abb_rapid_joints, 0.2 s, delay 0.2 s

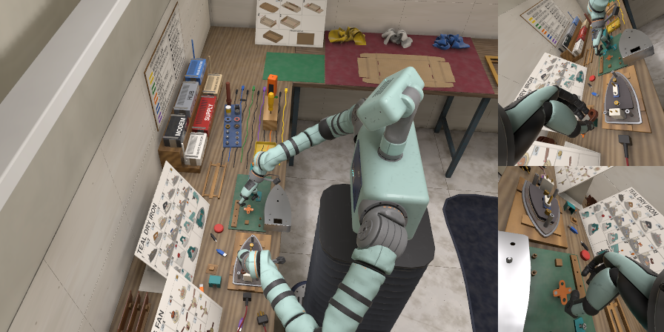R joints 18 40 -39 88 66 -50 -4, 428 -202 63, -1 0 -100, 71 71 -1, 19, tips 14 17 90, 14 62 92, 5 36 62. L joints 28 59 -47 119 71 -60 24, 386 173 204, 0 0 -100, -65 76 0, 10, tips 14 -27 105, 20 -50 105, 6 -50 106. Torso joints 400. Base. Camera 275 881 1487, 9 -67 -74, -99 -12 -1
T_ROB_R: MoveAbsJ [17.7,39.6,-38.6,88.0,66.3,-50.3,-4.3], vmax, fine, tool0;
T_ROB_R: g_MoveTo 19.0;
T_ROB_R: Set_thumb [14.1,17.3,90.3];
T_ROB_R: Set_index [13.6,61.5,92.0];
T_ROB_R: Set_middle [5.4,36.3,62.1];
T_ROB_L: MoveAbsJ [27.7,59.1,-46.5,118.7,70.6,-60.3,23.9], vmax, fine, tool0;
T_ROB_L: g_MoveTo 10.2;
T_ROB_L: Set_thumb [13.5,-27.1,104.7];
T_ROB_L: Set_index [20.3,-50.2,105.0];
T_ROB_L: Set_middle [6.1,-49.7,106.0];
Set_torso [399.9];
Set_base [0.0,0.0,0.0];

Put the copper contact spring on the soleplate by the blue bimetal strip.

T_ROB_R: MoveAbsJ [17.5,39.2,-38.7,87.0,65.9,-49.4,-5.1], vmax, fine, tool0;
T_ROB_R: g_MoveTo 19.1;
T_ROB_R: Set_thumb [14.0,17.1,90.3];
T_ROB_R: Set_index [13.3,61.5,91.9];
T_ROB_R: Set_middle [5.4,36.4,62.2];
T_ROB_L: MoveAbsJ [27.7,59.1,-46.5,118.7,70.7,-60.3,23.8], vmax, fine, tool0;
T_ROB_L: g_MoveTo 0.0;
T_ROB_L: Set_thumb [14.5,-45.8,97.8];
T_ROB_L: Set_index [18.8,-42.1,102.3];
T_ROB_L: Set_middle [4.9,-38.9,101.0];
Set_base [0.0,-0.1,0.0];
